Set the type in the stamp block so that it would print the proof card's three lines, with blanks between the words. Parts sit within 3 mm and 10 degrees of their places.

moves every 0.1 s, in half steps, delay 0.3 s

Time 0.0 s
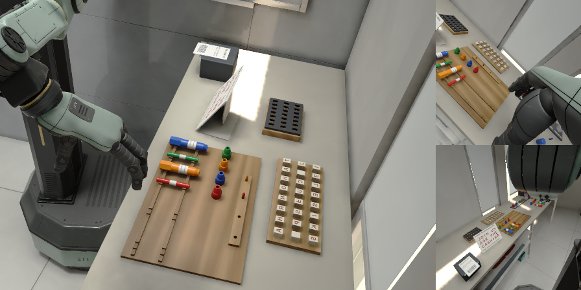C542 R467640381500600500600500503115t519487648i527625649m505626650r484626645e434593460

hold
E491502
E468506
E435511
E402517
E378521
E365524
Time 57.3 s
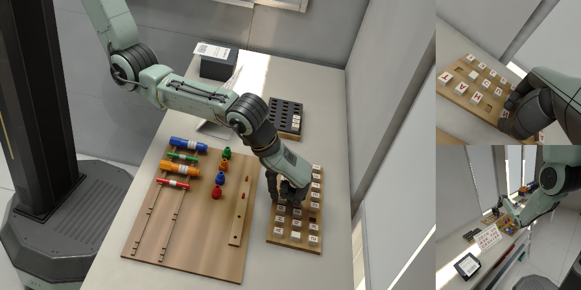C542 R566692419500600500597500477008t520537649i521575650m508553590r486549580e469646474

Rt501510496i501489496m500499496r500500496
Rt501513496i502487496
Rm500500496r500500496
R500496500m500500496r500500497
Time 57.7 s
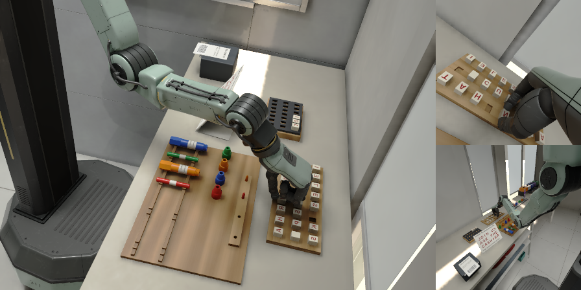C542 R566692419500600500597500477005t520538648i521573650m508553588r486549578e469646474

R500482500t501513497m500500496r500500497
R501466502m500500496r500501497
R500454504
R502452514m500500496r500501497
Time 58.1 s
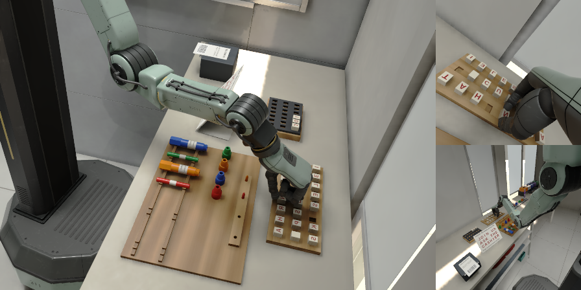C542 R566690419500600500597500477005t519539648i521572650m508552583r486549573e469646474

R511462548
R522478585t502513496m500500497r500501497
R527490609m500501497
R528498620500502500500
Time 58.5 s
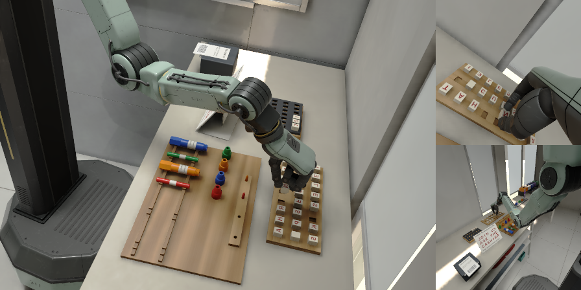C542 R566681421500600500597500477005t519539649i521573650m508553579r486550570e469646474

R528500620r500501499
R528500620
R528500620
R528502620
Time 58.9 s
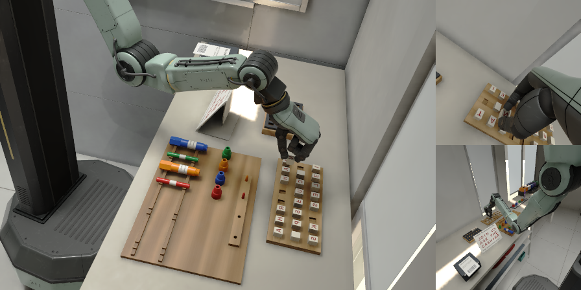C542 R572680446500600499597499476005t520539649i521573650m508554576r486551568e469649485

R528500620501500497500
R528500620
R528500615
R525502605
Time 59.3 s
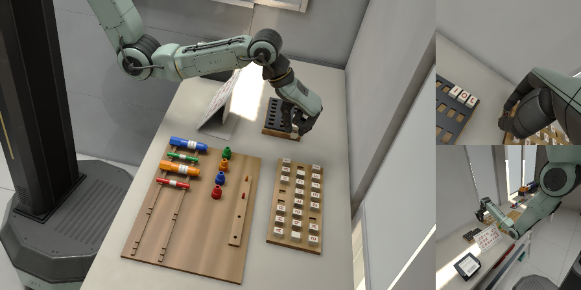C542 R579680475501600499597499476005t520539649i521573650m508554576r486552567e470652498

R519508577
R511514548
R504510522
hold
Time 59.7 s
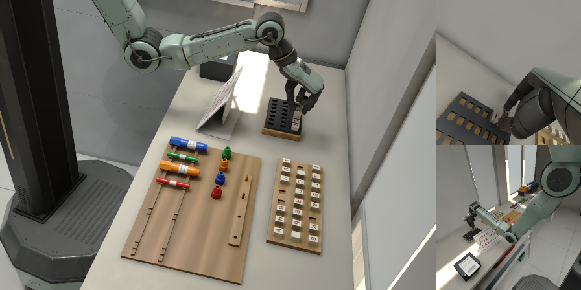C542 R584680496502600499597498476005t520539649i521573650m508554576r486552567e472652505

hold
hold
R502512499501500502500
R504522498502500504500
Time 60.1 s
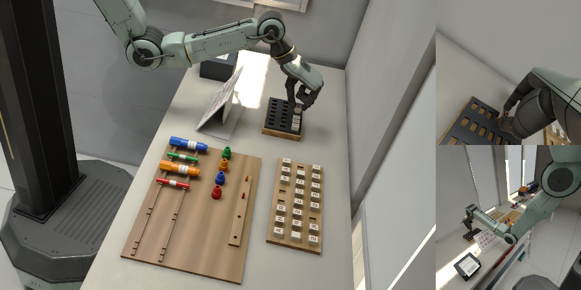C542 R585682501501600500597498476005t520539649i521573650m508554576r486552567e472652508

R503522496
R501518497
R500514500
R500512500
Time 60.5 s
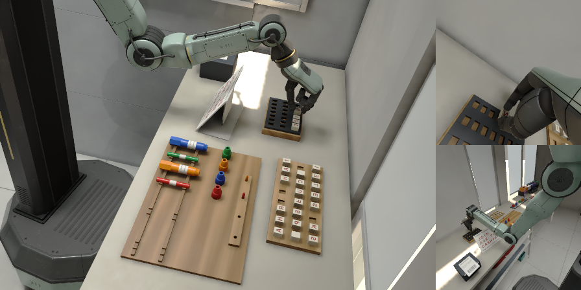C542 R585685500500600501597500476005t520539649i521573650m508554576r486552567e473651508

R500512500
hold
hold
hold
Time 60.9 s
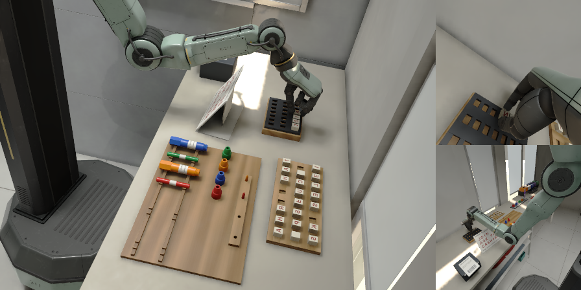C542 R585687500500600501597500476005t520539648i521573650m508554576r486552567e472652508

R500508500
R500512500
R500512500
Rt501510497i501491497
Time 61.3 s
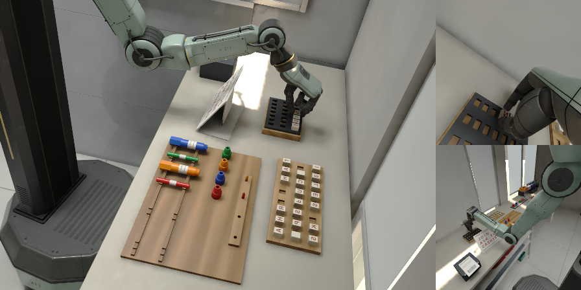C542 R585687500500600501597500476005t520539648i521573650m508554576r486552567e472652508

Rt500503499i500497499
R500506500t500499500i500501500
R499504498
R499500498i500501500
Rt500499500i500501500
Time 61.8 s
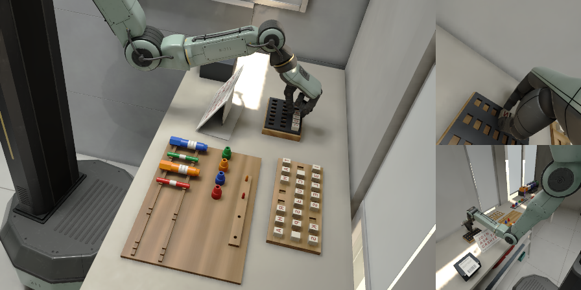C542 R586688500500600501597500476006t519538648i521572650m508554576r486552567e472652508

R500492500t500497500i499503500
R500476500t500496500i499504500
R499460494t500498500m500500502r500499502
R497460461i500501500r500498506
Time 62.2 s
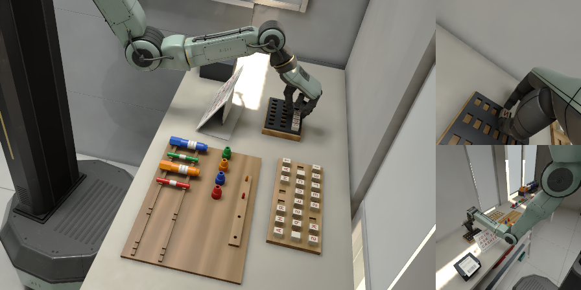C542 R585688500500600501597500476008t519537649i521575650m508554576r486552567e472652508

R494472426m500499508r500497508
R492486398m500499505r500498508
R492496384m500500509r500499506
R490500381m500500506
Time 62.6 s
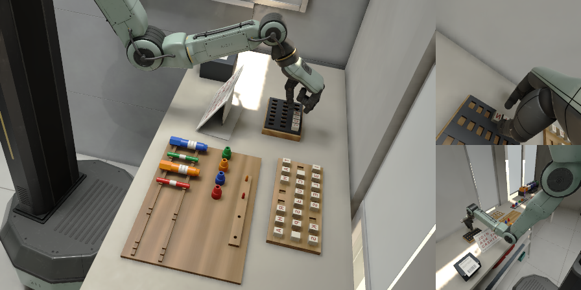C542 R585682497500600500597500476013t519534649i520578650m508554577r486550570e473651506

R490500381t500502500i500498500m500500506r500500502
R490500381i500496499
R491500383497498499500t501507498i501492498m500500499r500500499
R492512398t500501500i500499500m500500501r500500501
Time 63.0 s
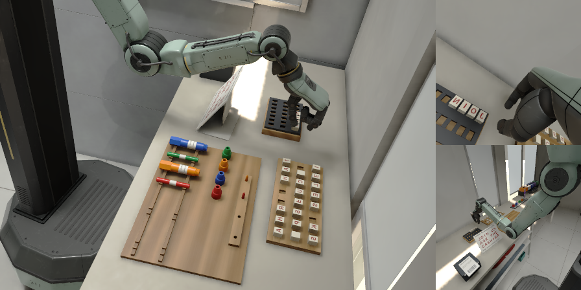C542 R583680473500600501597500476012t519534649i521578650m508552587r486548579e474649496

R493524419i500502501
R497536455r500500501
R499538485
R498526501
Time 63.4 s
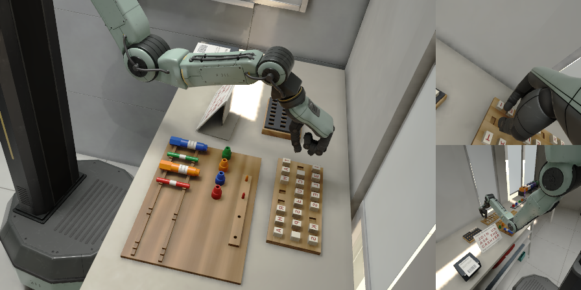C542 R581681447500600500597500477005t520539648i521572649m508552588r486548579e476646485

R499508503
hold
hold
R500508500
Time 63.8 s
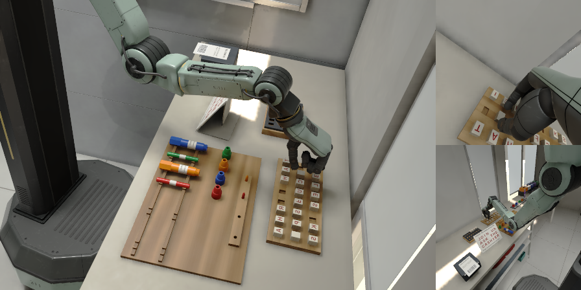C542 R581688442500600500597500477009t519536649i521576650m508552590r486548580e475646483

R500514500
R500518500
R500516500
R500510500
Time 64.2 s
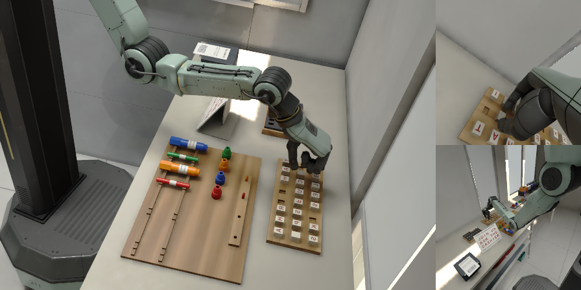C542 R581688442500600500597500477009t519536649i521576650m508552590r486548580e475646483

hold
hold
Rt500502500i500498500
Rt500505500i500494500
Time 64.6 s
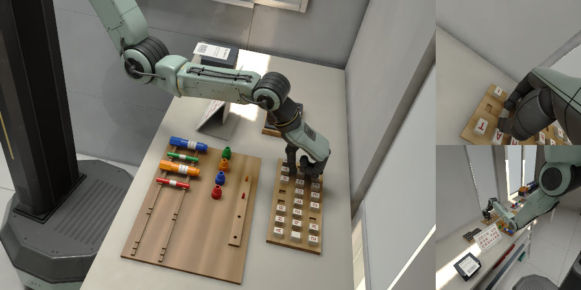C542 R581692441500600500597500477009t519536649i521576650m508552590r486548580e475646483

Rt500505500
Rt500502499i500497499
Rt501506498i501493497m500500498r500500498
Rt501511497i502489496m500499496r500500496
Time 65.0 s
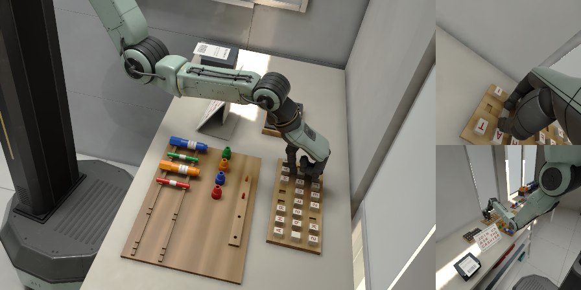C542 R581692442500600500597500477007t519537649i521574651m508552590r486548580e475646483

Rt501513496i502488496
Rt501513496m500500496r500500496
Rm500500496r500500497
Rm500500496r500500497
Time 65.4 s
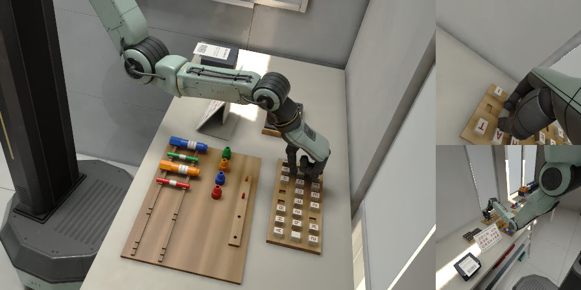C542 R581692442500600500597500477005t519538649i521572650m508552588r486548578e475646483

Rm500500496r500501497
R500496500
R500484500m500500496r500501497
R500468500
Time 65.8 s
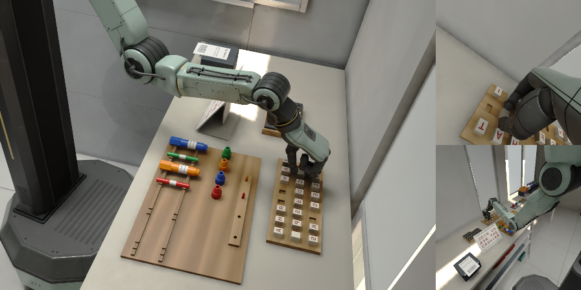C542 R581692442500600500597500477004t519539648i521572650m508552583r487548574e475646483

R501458502m500501497r500501497
R501456511
R504462542
R506474574t502512497m500501498r500502499
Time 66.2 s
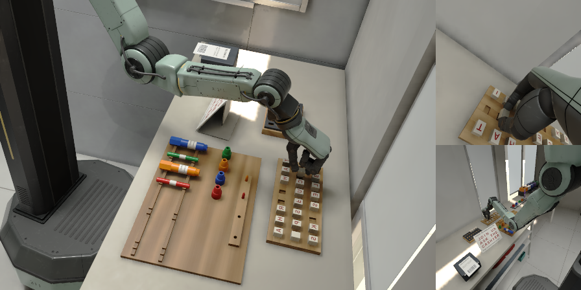C542 R581688442500600500597500477004t519539648i521572650m508552578r486550570e475646483

R509486598500502500500
R510496610
R511500617500500500500
R509500617
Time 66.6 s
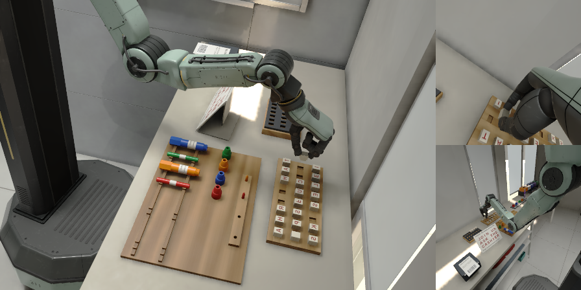C542 R581680450500600500597500477005t519539648i521572650m508553577r486551568e475647487

R508500616
R509502613502500499500
R509502608
R509502600499500498500
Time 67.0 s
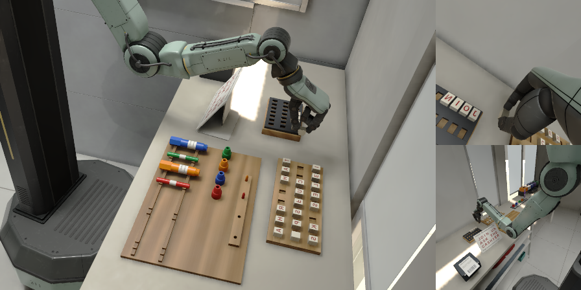C542 R584679479501600499597499476005t519539648i521572650m508554575r486552567e473650501

R506508574
R503514545502500499500
R502510519
hold
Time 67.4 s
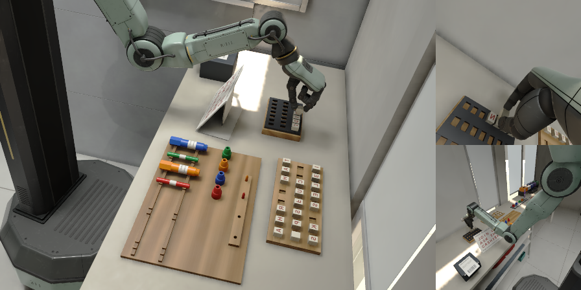C542 R586680499502600499597498475005t519539648i521572650m508554575r486552567e473651507

hold
R499510498
R499522498
R499524498
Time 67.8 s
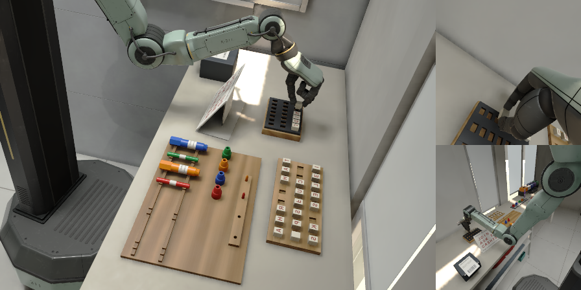C542 R586682505502600500597498475005t519539648i521572650m508554575r486552567e473651510

R499518498
R499514498
R500512500
hold
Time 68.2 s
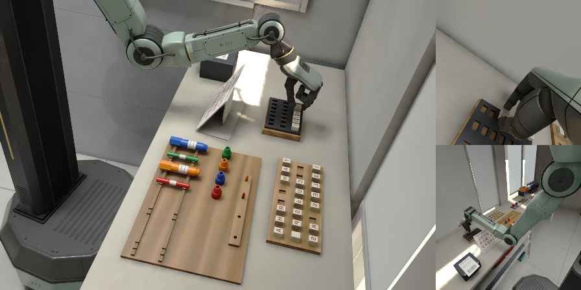C542 R586685505502600500597498475005t519539648i521572650m508554575r486552567e472652510

hold
hold
R500508500
R500512500
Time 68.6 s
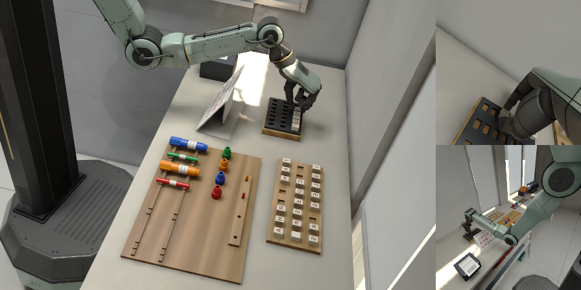C542 R586687505502600500597498475005t519539648i521572650m508554575r486552567e471652510

R500512500
Rt501510498i501491498
Rt500503499i500497499
R500504500t500499500i500501500
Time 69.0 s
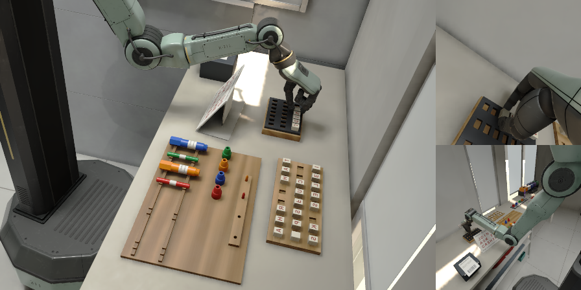C542 R586688505502600500597498475005t519539648i521572650m508554575r486552567e471652510

hold
R500500500t500499500
Rt500499500i500501500
R498494501t501497500i500502500
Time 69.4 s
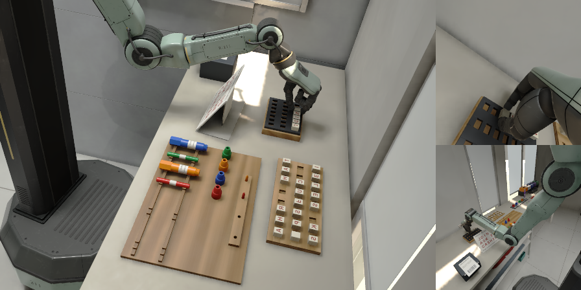C542 R586688505502600500597498475007t519537648i521574650m508554575r486552567e471652510

R498476501i500502500
R499462494t500499500
R497460466i500501500m500499502r500499502
R493470433m500499507r500498506
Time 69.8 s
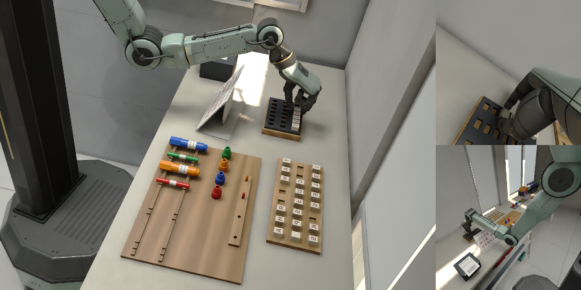C542 R586687505502600500597498475011t520535648i521576650m508554575r486552568e471652510

R491484407501500502500m500498509r500499506
R488496391i499501500m500500504r500499507
R488500386m499500507r500499506
R488500386498498501500t500501500i500499500m499501507r500498506
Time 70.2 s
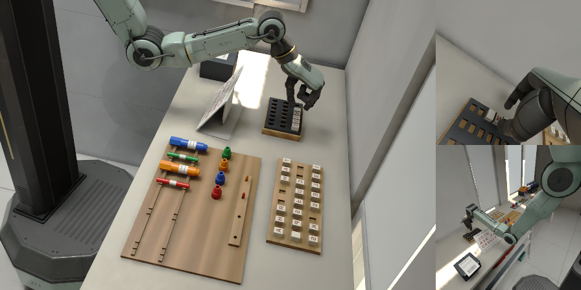C542 R585680498502600500597498475011t519535648i521577650m509553578r486551570e472652507

R488498386t500503499i500496499m500500505r500499503
R486500387t500501500i500498500m500500502
R486500387501500502500t500503499i500497499
R488498386t501507499i501493498m500500497r500500497
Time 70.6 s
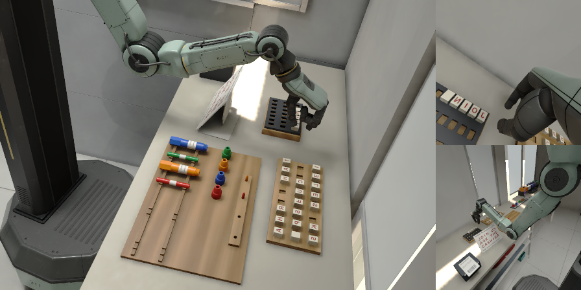C542 R582680470501600500597499476010t519535648i521577650m508552588r487549579e473650494

R488500386t500499500i500501500m500500501r500499500
R488502391t500497501r500500501
R488510404r500500502
R490522423
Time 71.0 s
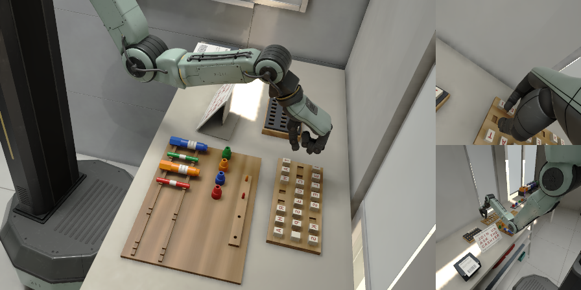C542 R580680445500600501597500477002t520540647i521571649m508552588r487549578e475645482

R495534456
R500536487
R501526502
hold
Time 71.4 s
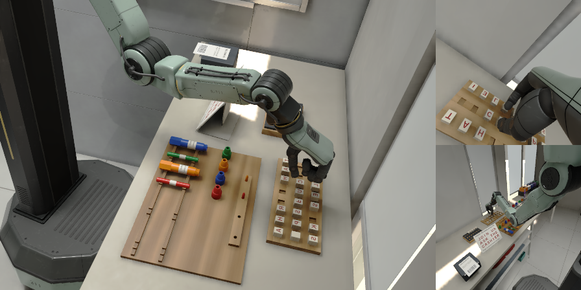C542 R577683425500600501597500477009t520536649i521576650m508552590r487548580e476641474

hold
hold
R499500503
R499502503
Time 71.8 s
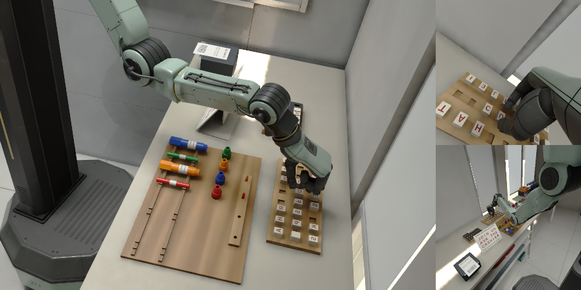C542 R577688425500600500597500477009t520536649i521576650m508552590r487548580e476642474

R499508503
R498514501
R500516500
R500516500t500502500i500499500
